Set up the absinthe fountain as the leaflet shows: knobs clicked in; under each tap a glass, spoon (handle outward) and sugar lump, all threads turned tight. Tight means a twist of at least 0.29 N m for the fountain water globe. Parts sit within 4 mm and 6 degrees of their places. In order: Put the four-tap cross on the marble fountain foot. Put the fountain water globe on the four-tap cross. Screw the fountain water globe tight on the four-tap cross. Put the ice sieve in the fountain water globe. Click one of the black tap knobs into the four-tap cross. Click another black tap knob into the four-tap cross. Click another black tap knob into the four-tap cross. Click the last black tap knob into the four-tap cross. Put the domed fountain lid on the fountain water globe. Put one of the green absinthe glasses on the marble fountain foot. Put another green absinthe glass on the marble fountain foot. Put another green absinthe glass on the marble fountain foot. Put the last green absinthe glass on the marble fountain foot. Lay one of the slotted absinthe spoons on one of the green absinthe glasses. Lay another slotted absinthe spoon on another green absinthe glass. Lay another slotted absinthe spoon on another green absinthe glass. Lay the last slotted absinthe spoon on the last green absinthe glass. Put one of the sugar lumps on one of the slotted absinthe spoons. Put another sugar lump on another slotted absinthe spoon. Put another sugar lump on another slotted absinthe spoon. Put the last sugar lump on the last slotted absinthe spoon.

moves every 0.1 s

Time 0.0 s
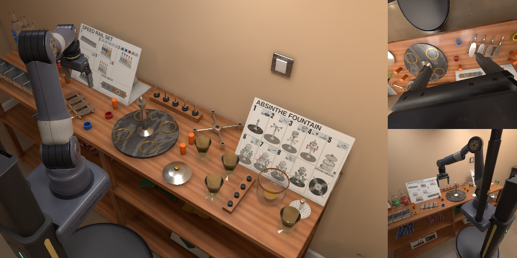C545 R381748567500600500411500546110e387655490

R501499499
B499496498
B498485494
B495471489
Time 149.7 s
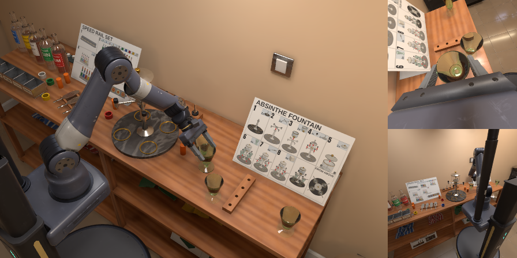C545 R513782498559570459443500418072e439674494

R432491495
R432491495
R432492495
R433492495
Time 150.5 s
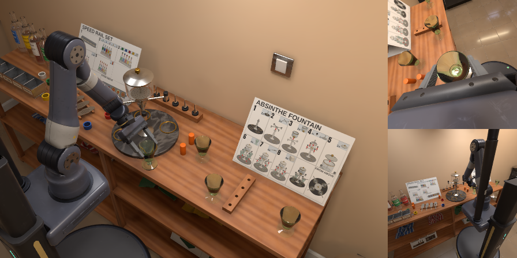C545 R456776498559570459443500418072e407658492

R440506521
R442509527
R442512532
R443513533
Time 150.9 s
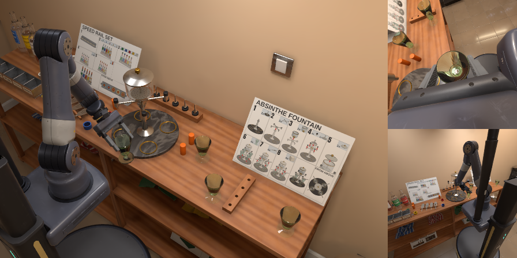C545 R430780510559570459443500418072e394660501

R444513533
R447512534
R451511536
R465510541
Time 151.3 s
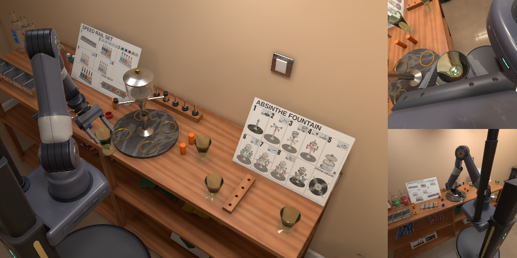C545 R408785525558570459443500418072e381667513

R482508546
R503504551
R517502553501500500500
R524502547
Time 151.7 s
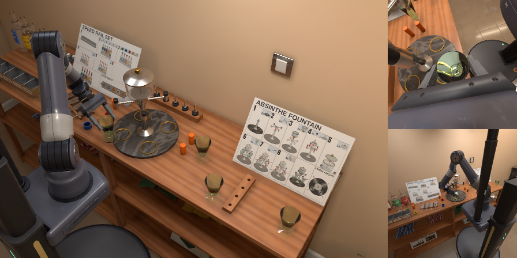C545 R410787547558570459442500419072e381675523

R523502538
R519503524
R515505511
R511505501
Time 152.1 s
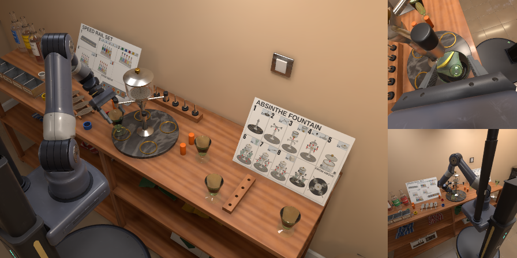C545 R418789556558570459442500418072e386680529

R507504497
R505503496
R504501496
R502500498
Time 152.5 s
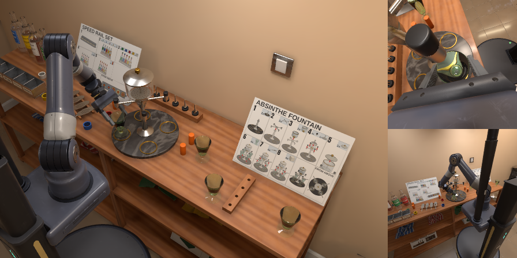C545 R420790555558570459442500418072e387681529

hold
R500499499
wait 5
R501499499
hold
R501499498
hold
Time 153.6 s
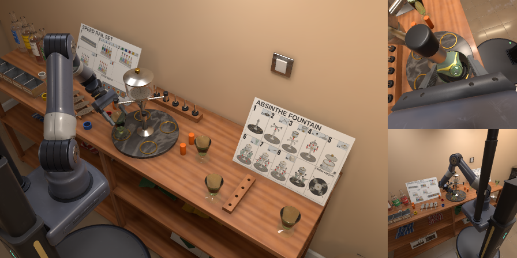C545 R420790555558570459442500418072e387681529

hold
R501501500
R502503500
R502505500
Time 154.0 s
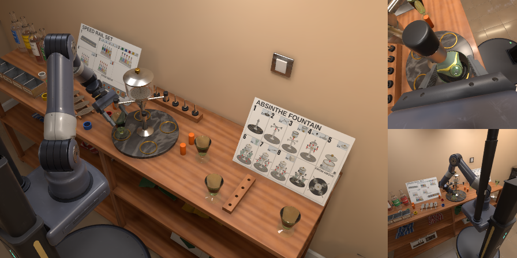C545 R420792555558570459442500418072e388681530

R501506500
R500505499
R500503499
hold
